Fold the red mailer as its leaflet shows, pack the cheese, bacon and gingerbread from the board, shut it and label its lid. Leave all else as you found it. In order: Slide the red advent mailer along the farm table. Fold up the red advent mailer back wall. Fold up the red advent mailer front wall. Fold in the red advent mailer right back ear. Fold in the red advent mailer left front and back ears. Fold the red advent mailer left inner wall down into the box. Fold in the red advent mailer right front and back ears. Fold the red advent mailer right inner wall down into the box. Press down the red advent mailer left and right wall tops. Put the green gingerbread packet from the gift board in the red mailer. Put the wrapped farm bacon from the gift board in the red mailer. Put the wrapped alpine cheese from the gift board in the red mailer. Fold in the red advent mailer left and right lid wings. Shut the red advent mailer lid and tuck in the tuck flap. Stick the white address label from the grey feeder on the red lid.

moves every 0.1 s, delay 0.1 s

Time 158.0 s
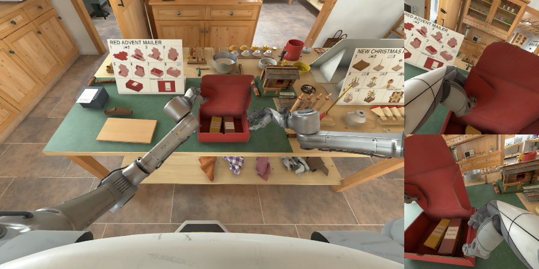C554 R560639367428570502515513598046t513519634i525581635m506582635r489582632e643563282 L508622393575557534541501409003t519451628i524434633m507429633r489425631e431627287 E500554

Rt501506500 Lt500484493
Ri499504501 Lt500484493i498515495m499511497
Lt500483493
Lt499484493
L504502501499502500500t499489496i499510497m500508498r500505499
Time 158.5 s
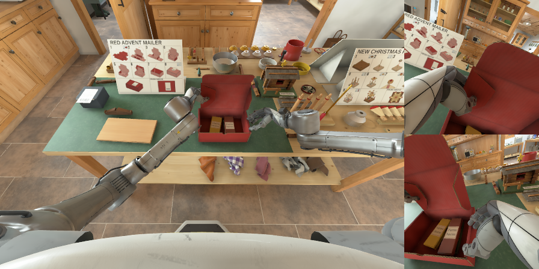C554 R560639367429570502515513598046t513519634i525581635m506582635r489582632e643563282 L508622393575557534541501409003t519451629i524435634m506430635r489425631e430626288 E500554

Ri499505501 L497502502498509500500t500497498i500503499m500502499r500502500
Rt501507501 L489502503499516500500t500500499i501500500m500499500r500499500
L482501502499519500500t500501500i500499500
Rt501507500i499505500 L476499501499519500500
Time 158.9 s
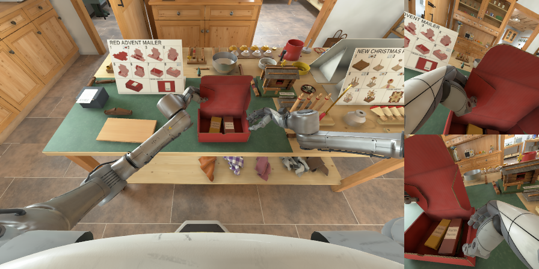C554 R559639367428570502515513598046t513519634i525581636m506582636r489582632e643563282 L507623393578557525530501404005t518453629i525434634m506430635r489425631e422623291 E500554

L472499500499519500500r500501500
Rm500500499 L469498499500517501500t501497499i499503499e445458515
L467493498500511503500r500502500e452460510
L468486498499506507500t500501500i500501499m500499500r500499500e463465507
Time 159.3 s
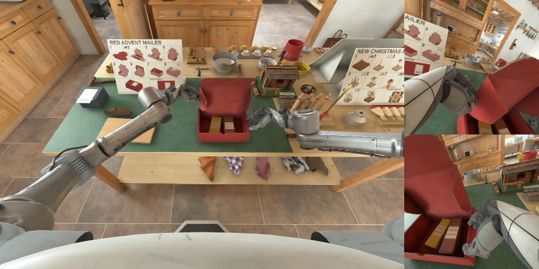C554 R559639367428570501515513598046t513520634i525582635m506582635r489582632e643562282 L495622391581558502502501400005t518452629i525433634m506429635r489425631e401609297 E500554

L476474499499503512500t498513503i500493501m500494500r500496500e475466512
L486465501499501517500t496521504i501488501m500491500r500492500e485462521
R497517499 L498460504500500520500t496523504i500485501m500488500r500490500e496459530
L506459506500500521500t497520502i500486500m500488500r500489500
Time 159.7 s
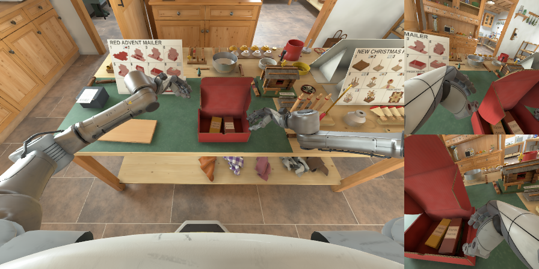C554 R560639367428570501514513598046t514520634i525582635m506582635r489582632e643563282 L486611390569572499499500400027t516467633i525425635m506422635r489420631e389595302 E500554

L512459507500500521500t497517501i500487500m500488500r500489500
L516459507499501520500t498514500i500488500m500489500r500489500
L518460507499501520500t498513500i500489500m500490500r500489500
Ri499504501 L522465508500500520500i500494500r500494500
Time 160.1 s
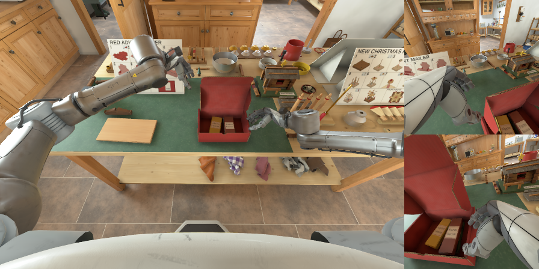C554 R559639367428570501514513598046t514520634i525582635m506582635r489582632e643562282 L490595393546589499499500400064t512488634i525408635m506407635r489406631e394577317 E500554

L532476509500500519500m500498500
L541488511500500517500r500501500
L549497512500500516500r500502500e561474526
L553501512500500516500e566475521
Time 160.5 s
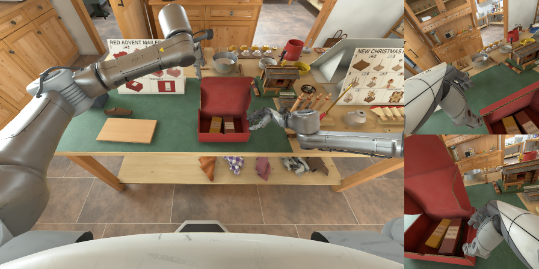C554 R559639367428570501515513598046t514520634i525582635m506582635r489582632e643563282 L501587396524597499499500400074t511494634i525404635m506403635r489401631e412562330 E500554

L554503512500500516500e572477516
Rt501507500 L549503511501500514500e567482509
L530503507501500508500e541490503
L510502504
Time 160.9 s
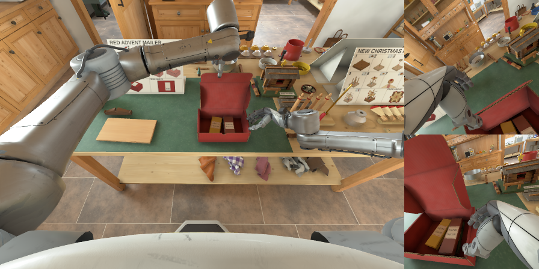C554 R559639367428569501515513598046t513520634i525582635m506582635r489582632e642563282 L523587400500600499499499400075t511495634i525404635m506403635r489403631e440553336 E500554

hold
hold
hold
Ri500504501 Lt500499500
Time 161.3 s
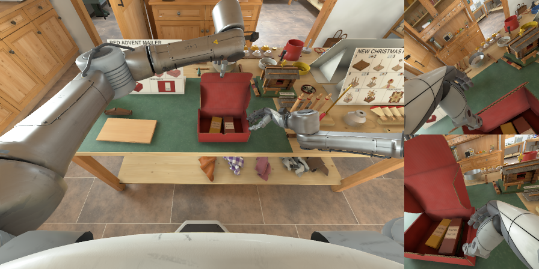C554 R559639367428570501515513598046t513520634i525582635m506582635r489582632e643563282 L524588400500600500499500400075t511495634i525404635m506403635r489403631e444552337 E500554

L500502502
L501503503
hold
L500502502
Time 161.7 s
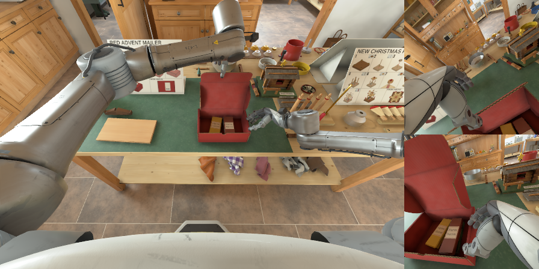C554 R559639367428570501515513598046t514520634i525582636m506582635r489582632e643563282 L524588401500600500499500400075t511495634i525404635m506403635r489403631e444552337 E500554

Ri499503500
hold
L499499501t500499500
L499489499
Ri498503500 L499479497
L499481507
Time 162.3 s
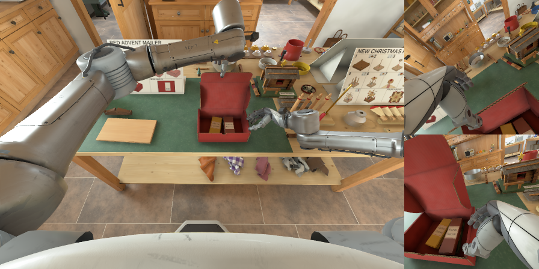C554 R559639367428570501514514598046t514520634i525582636m506582635r489582632e643562282 L524587400500600500499500400074t511494634i525404635m506403635r489403631e444551336 E500554

L499492519
Rm500499501 L500506519
L500514511
Ri498502501 L499513505t500501500
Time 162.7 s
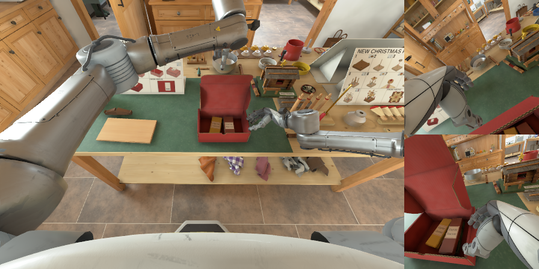C554 R559639367428570501514514598046t514520634i525582635m506582635r489582632e642562282 L524582405500600499499499400074t511494634i525404635m506403635r489403631e447548337 E500554

hold
L500502501
hold
Rt501507499
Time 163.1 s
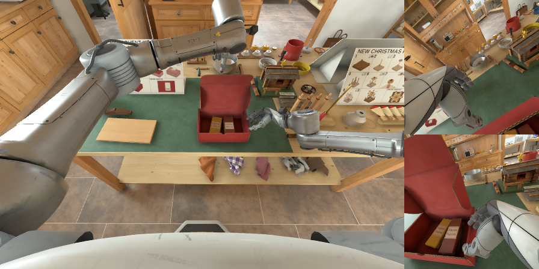C554 R559639367428570501515513598046t513520634i525582636m506581635r489582632e643563282 L524585406500600500499500400074t511494634i525404635m506403635r489403631e447550337 E500554

Ri498502500m501500500 L499501501
L498501501
Ri498503500 L498500500
Rt501508500m501501500
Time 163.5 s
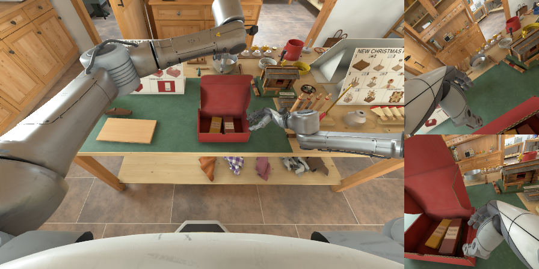C554 R559639367428570502515513598046t513519634i525581636m506581635r489582632e643563282 L524585406500600500499500400074t511494634i525404635m506403635r489403631e447550337 E500554

L499501501
hold
hold
R498508499t501508500 L500508493
R499501499 L500514483
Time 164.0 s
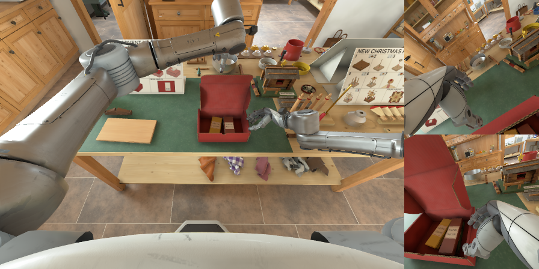C554 R559639367428570501515513598046t514520634i525582635m506582635r489582632e643563282 L524585406500600500499500400074t511494634i525404635m506403635r489403631e447550337 E500554

R500500500i497501500 L499517472e486512499
R501501500 L499514461
R500506498t501504500m501500501 L498513455
R500511498t500502500i499502500 L499515454
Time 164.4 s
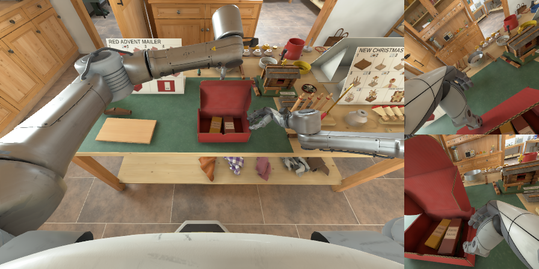C554 R559638365429570502514512598041t514524634i524582635m507582635r489582632e643561280 L523591394500600500499500400074t511494634i525404635m506403635r489403631e440555334 E500554

R500512499t500501500 L500521457t500501500
R500512499t500499500i500501500 L500528461e494520495
Rt500498500m500499500 L500533465e494522494
Rt500497500i500500499 L500536468t500502500e496524493
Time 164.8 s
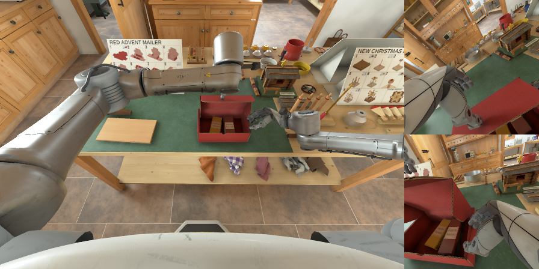C554 R560639366429570502515512598041t514525634i524583635m507582636r489582632e643563281 L523599377500600501499501400073t511493634i525404635m506403635r489403631e436564334 E500554

Rt499497501 L500539471501500501500e497527492
Rt499496501i500501500 L500538476503500500500e497526491
Rt499495501i500500501 L500526486
Rt499494501 L499510495501500500500
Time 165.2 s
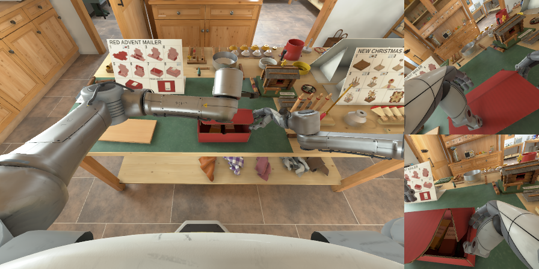C554 R560639367428570502515513598041t514524634i524582635m507582635r489582632e643563281 L523615365500600503499503400076t511496634i525404635m506403635r489403631e434574331 E500554

Rt499494501
Rt499493501 Lt500499500
Rt499492501m499500500 Lt500498500
Ri500501500
Rt498491501
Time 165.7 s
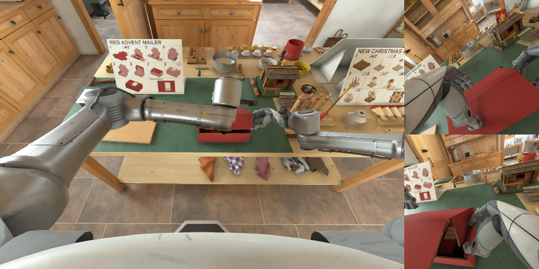C554 R560639367428570502515512598041t514523634i524581635m507581635r489582632e643563281 L523617363500600503499503400076t511496634i525404635m506403635r489403631e434576330 E500554

Rm500501500
Rt498490501 Lt500497500
Rt498489501i501501501 L500501500
hold
Rt498488501 Lt501497500
Rt498488501i500501500
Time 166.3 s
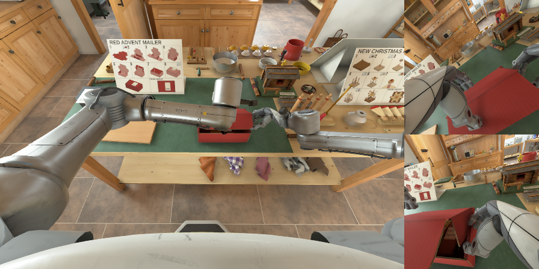C554 R560639367428570502515513598043t514523634i526582636m506582635r489582632e643563281 L523617363500600503499503400075t511495634i525404635m506403635r489403631e434576330 E500554

Rt498487501 Lt501496500
hold
Rt498486501i499501500
Rt498485501
Ri499501499
Rt497485501 Lt500497501
Rt497484501
hold
Rt497484501
Rt497483501
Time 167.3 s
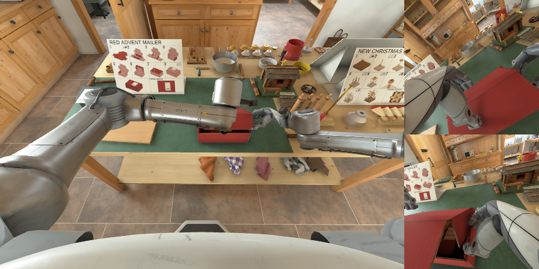C554 R560639367428570502515513598044t514522634i525582635m506582635r489582632e643563281 L523617363500600503499503400074t511494634i525404635m506403635r489403631e434576330 E500554

Ri500500501
hold
Rt497482501
Rt497482500
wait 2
Rt497482500 Lt500498499
Rt497482500
hold
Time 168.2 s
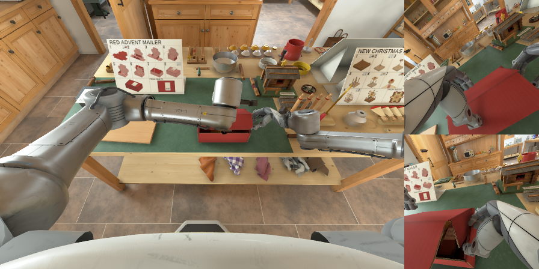C554 R560639367428570502515513598044t514521634i525581636m506582635r489582632e643563281 L523617363500600503499503400074t511494634i525404635m506403635r489403631e434576329 E500554

hold
Rt497481500
hold
hold
Lt500498501
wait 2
Ri500501499
hold
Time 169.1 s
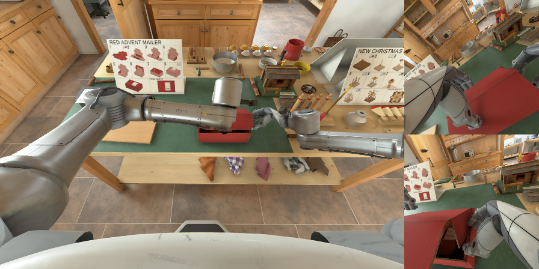C554 R560639367428570502515513598045t514521634i525581636m506582635r489582632e643563281 L523617363500600503499503400074t511494634i525404635m506403635r489403631e434576329 E500554

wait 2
Ri500500501
hold
Rt499493501m500499500 Lt500499500
Rt500503500i500497500m500498500
Rt500507499i500496499m500497499
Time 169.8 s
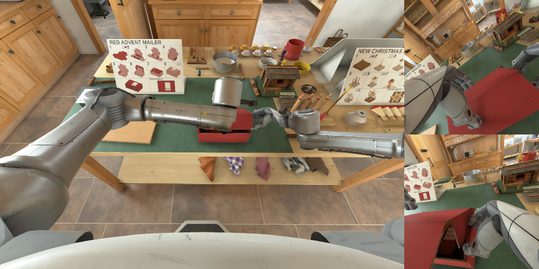C554 R560639367428570502515513598045t514521634i525582636m506582635r489582632e643563281 L523617363500600503499503400074t511494634i525404635m506403635r489403631e434576329 E500554

Rt500505499
Rt500502500m500499500
Rt499499500i500501500
Rt499498501m501501501
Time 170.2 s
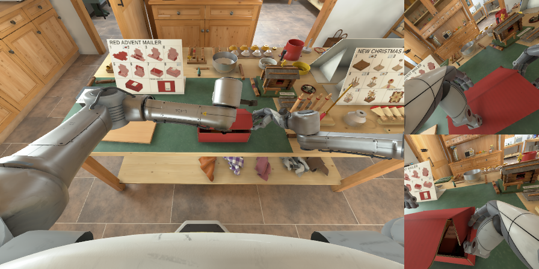C554 R560639366428570502515513598038t515525633i525578635m506580635r489582632e643563281 L523617364500600503499503400073t511493634i525404635m506403635r489403631e434576330 E500554

Ri500502501 Lt500500499
Rt499498501
Rt499497501
Ri500502500
Lt500500501
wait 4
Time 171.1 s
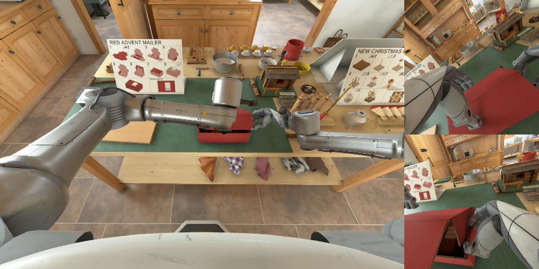C554 R560639366428570502515513598039t514524633i525580635m506579635r489582632e643563281 L523617364500600503499503400074t511494634i525404635m506403635r489403631e434576330 E500554

hold
hold
hold
hold
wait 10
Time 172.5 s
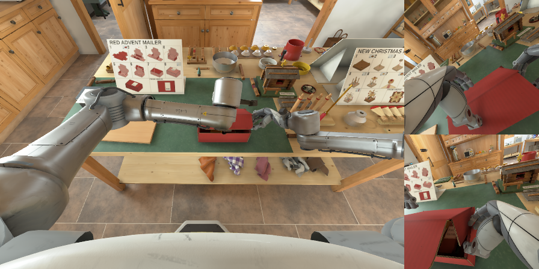C554 R560639366428570502515513598039t514524633i525580635m506579635r489582632e643563281 L523617364500600503499503400074t511494634i525404635m506403635r489403631e434576330 E500554

hold
hold
Lt500500499
hold
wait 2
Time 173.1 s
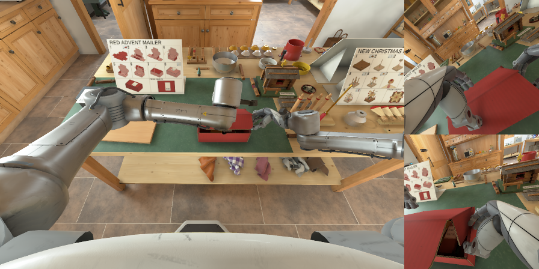C554 R560639366428570502515513598039t514524633i525580635m506579635r489582632e643563281 L523617364500600503499503400075t511495633i525404635m506403635r489403631e434576330 E500554

hold
hold
Lt500499501
hold
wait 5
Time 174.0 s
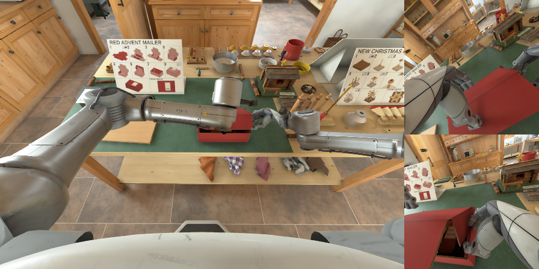C554 R560639366428570502515513598039t514524633i525580635m506579635r489582632e643563281 L523617364500600503499503400075t511494634i525404635m506403635r489403631e434576330 E500554

hold
hold
hold
Lt500499500
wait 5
L500507503506500500500
L500513506513500500500
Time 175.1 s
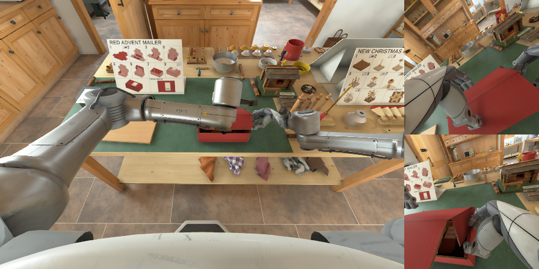C554 R560639366428570502515513598039t514524633i525580635m506579635r489582632e643563281 L523617364500600504499504400075t511495634i525404635m506403635r489403631e434576330 E500554

L500516508516500500500t500498500
L499515508516500500500
L500515508515501500500t501496500
L500517508514501500500e501508497
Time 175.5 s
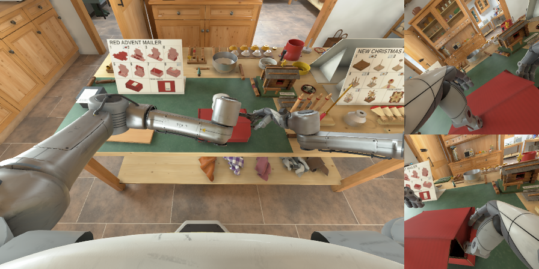C554 R560639366428570502515513598039t514524633i525580635m506580635r489582632e643563281 L523623368500597525499525403077t511497634i525404635m506403635r489403631e434580328 E500554

L500519505t501495500
L499519502t501493501
L499514501t501491501
Lt502490501
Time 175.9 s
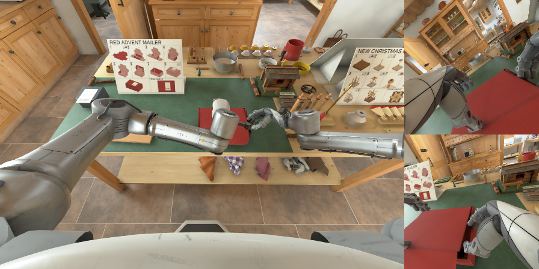C554 R560639367429570502516513598039t514524633i525580635m506580635r489582632e643563281 L524629369500594534499534406079t511499633i525404635m506403635r489403631e435583327 E500554

Lt502489501
Lt502488500
L499500503500500500500t502490501i500497500m500497500r500497500
L499489505498500500500t501494501i500493500m500494500r500494500
L500476507495500500500t500498502i500490500m500491500r500490500e499484507
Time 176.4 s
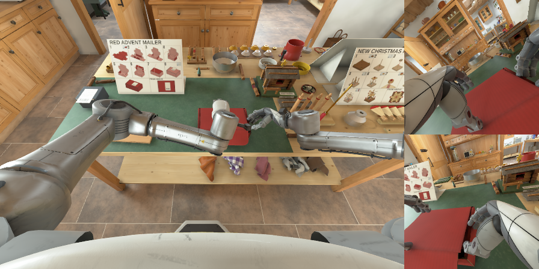C554 R560639367428570502516513598039t514524633i525580635m506580635r489582632e643563281 L524630369500594533499533406079t511499633i525404635m506403635r489403631e435584327 E500554

L501468507492500500500t498511500i500493501m500489500r500489500e501477510
L501465508490500500500t498516499i500491500m500489500r500490500e501476510
L500463509487500500500m500493500e502475510
L500464510485500500500t499507499i500495499e503474509
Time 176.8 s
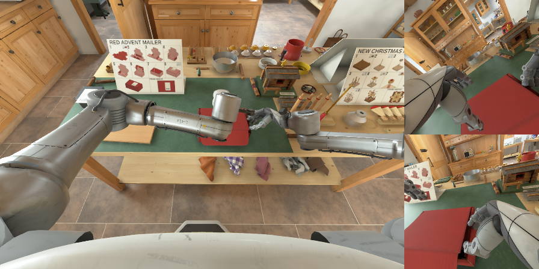C554 R560639366428570502516513598039t514524633i525579635m506579635r489582632e643563281 L524618372500597523499523403096t510503634i525392636m506390635r489390632e434576330 E500554

L500467507484500500500e505475508
L500472501483500500500e507478507
L500479493483500500500
L500486487483500500500
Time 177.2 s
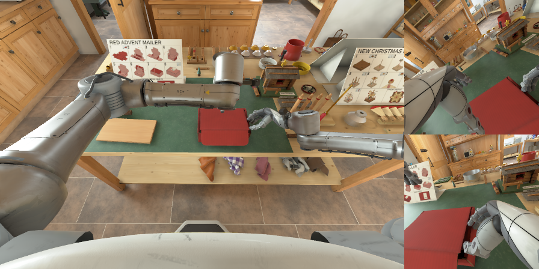C554 R560639366428570502516513598039t514524633i525579635m506579635r489582632e643563281 L524605373500600500499500400104t509510633i525387635m506387635r489387632e436566333 E500554

L500499477484500500500
L500509470486500500500
L500510478491500501500
hold
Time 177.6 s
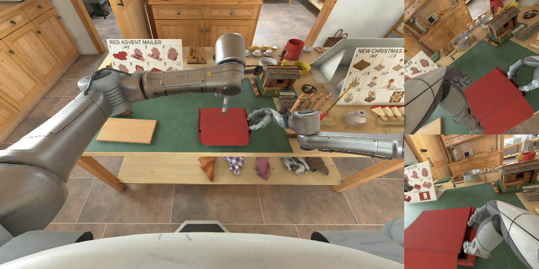C554 R560639366428570502516513598039t514524633i525579635m506579635r489582632e643563281 L524603365500598479499479402104t509510633i525387635m506387635r489387632e437566333 E500554

L500501499
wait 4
L500500500
hold
hold
hold
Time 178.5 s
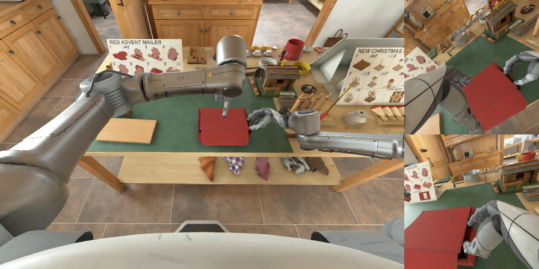C554 R560639366428570502516513598039t514524633i525579635m506580635r489582632e643563281 L524604361499597474499474403104t509510633i525387635m506387635r489387632e438566333 E500554

L502511492507500500500
L505523484514500500500
L506530479518500499500
L506530479518500499500e501520493
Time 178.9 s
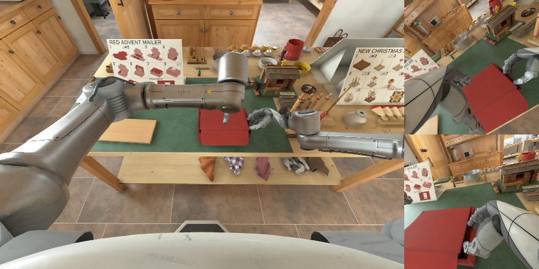C554 R560639366428570502516513598039t514524633i525579635m506580635r489582632e643563281 L526610357499599487499487401104t509510633i525387635m506387635r489387632e438570332 E500554

L506530480518500500500
L506530481518500500500
L505530483517501500500
L503530486517501500500
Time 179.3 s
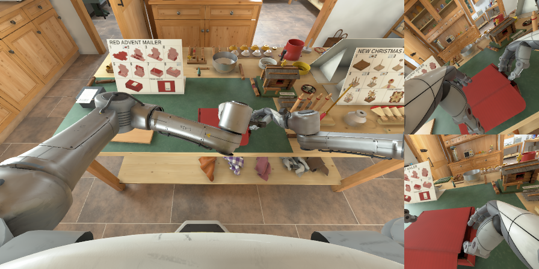C554 R560639366428570502516513598039t514524633i525579635m506580635r489582632e643563281 L528623350500599514499514401104t509510633i525387635m506387635r489387632e439579329 E500554

L502531492517500500500e508518492
L500531497517500500500e509516492
L499530500517500500500e508515492
L499527502515500500500e508514492
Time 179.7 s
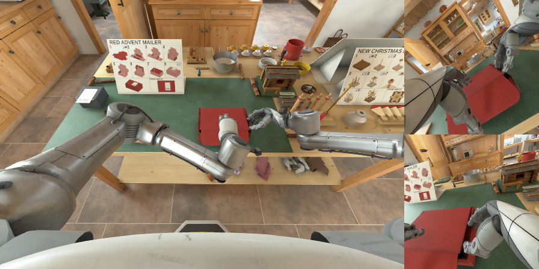C554 R560639367428570502516513598039t514524633i525579635m506580635r489582632e643563281 L529635348500592538498538408104t509510633i525387635m506387635r489387632e443587325 E500554

L500517506510500500500e505508495
L500506511505500500500e501501500
L499497512501500499500e498495503
L499493510498500499500
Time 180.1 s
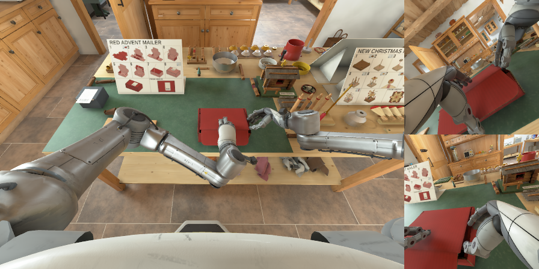C554 R560639367428570502516513598039t514524633i525579635m506580635r489582632e643563281 L529641352500587550498550413104t509510633i525387635m506387635r489387632e445590323 E500554

L499490507
L500489505
L500488505
L500489505
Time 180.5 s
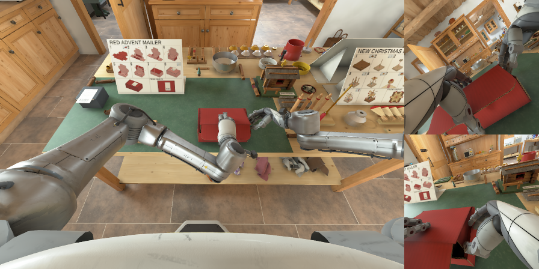C554 R560639367428570502515513598039t514524633i525580635m506580635r489582632e643563281 L529637354501588548499548412104t509511633i525387635m506387635r489387632e444588325 E500554

L500493504
hold
L499500500
Lm501500500
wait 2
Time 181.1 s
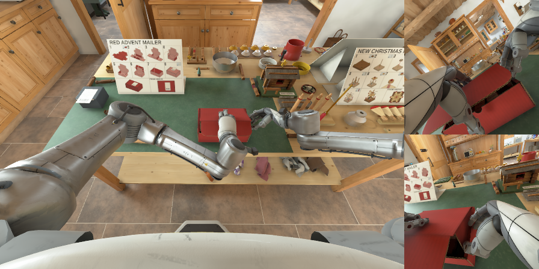C554 R560639366428570502515513598039t514524633i525580635m506580635r489582632e643563281 L529634355501588548499548412104t509510633i525387635m507387635r489387632e443586325 E500554

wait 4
Lm499501501
hold
hold
hold
Lm500501500
hold
hold
hold
Lm500501499
hold
hold
hold
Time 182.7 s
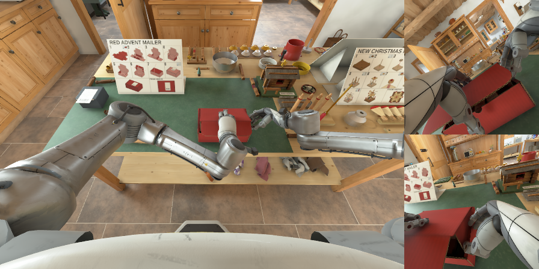C554 R560639366428570502515513598039t514524633i525580635m506580635r489582632e643563281 L529634355501588548499548412104t509510633i525387635m506388635r489387632e443586325 E500554

hold
Lm500500501
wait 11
Lm501501500
hold
hold
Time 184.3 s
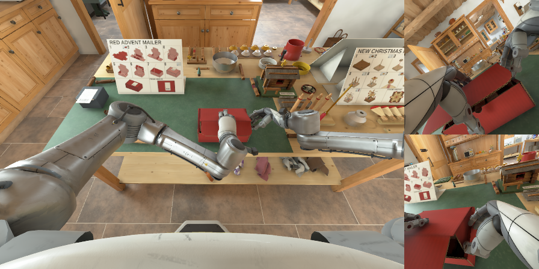C554 R560639367428570502515513598039t514524633i525580635m506580635r489582632e643563281 L529634355501588548499548412104t509510633i525387635m507387635r489387632e443586325 E500554

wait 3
Lm500501499
hold
Lm499501500
hold
hold
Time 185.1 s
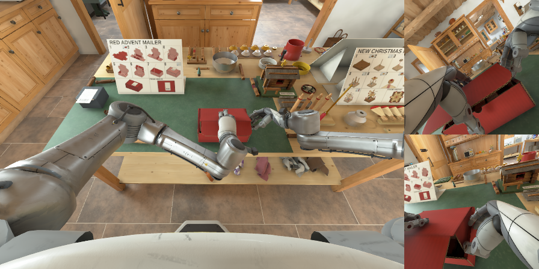C554 R560639366428570502515513598039t514524633i525580635m506580635r489582632e643563281 L529634355501588548499548412104t509510633i525387635m506388635r489387632e443586325 E500554

hold
L500485498495500500500e499490505
L500470497490500500500e496482509
L500463500487500500500m500499500e495479510
L500463504485500500500m500499500e495479509
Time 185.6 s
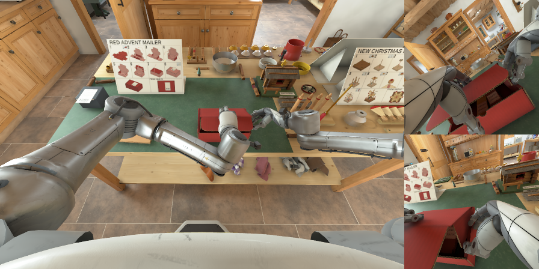C554 R560639366428570502515513598039t514524633i525580635m506580635r489582632e643563281 L529626354501592540499540408104t509510633i525387635m506388635r489387632e442582327 E500554

L500463509483500501500e495478509
L500463512483500501500e497478508
L500467517484500500500e498477508
L499473521486500500500
